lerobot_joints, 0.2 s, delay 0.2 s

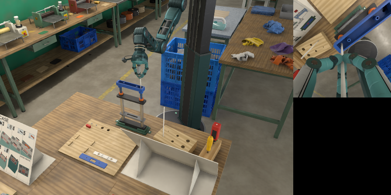R joints -37 47 87 14 -97 163, 503 353 439, 1 -1 -100, -50 -87 1, 1, tips 0 -8 152, 7 4 152, -8 5 153. Torso joints 784. Base. Camera 923 1508 1166, -30 -75 -59, -92 38 -2
{"j1.pos": -37.4, "j2.pos": 47.2, "j3.pos": 87.3, "j4.pos": 13.8, "j5.pos": -96.9, "j6.pos": 163.3, "grip.pos": 0, "thumb_x.pos": 0.0, "thumb_y.pos": -7.6, "thumb_z.pos": 151.8, "index_x.pos": 7.3, "index_y.pos": 4.2, "index_z.pos": 152.5, "middle_x.pos": -8.5, "middle_y.pos": 4.9, "middle_z.pos": 152.8, "t1.pos": 783.7, "forward.pos": 0.0, "left.pos": 0.0, "turn_left.pos": 0.0}

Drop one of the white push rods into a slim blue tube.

{"j1.pos": -37.7, "j2.pos": 41.8, "j3.pos": 85.2, "j4.pos": 13.4, "j5.pos": -89.2, "j6.pos": 161.6, "grip.pos": 0, "thumb_x.pos": 0.0, "thumb_y.pos": 1.6, "thumb_z.pos": 146.6, "index_x.pos": -8.7, "index_y.pos": -1.8, "index_z.pos": 143.5, "middle_x.pos": 7.4, "middle_y.pos": -2.0, "middle_z.pos": 143.6, "t1.pos": 783.8, "forward.pos": 0.0, "left.pos": 0.0, "turn_left.pos": 0.0}
